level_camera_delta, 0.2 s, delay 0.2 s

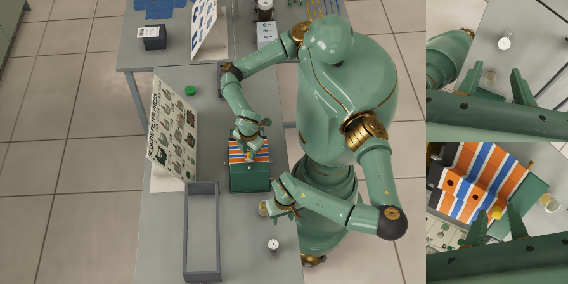R 34 1389 925, 0 100 1, 72 0 -70, 32. L 132 1345 631, 0 100 -1, -96 -1 -27, 46. Base. Camera 1584, -6 81 58, 100 7 0

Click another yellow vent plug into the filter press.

R494477531 L500500500
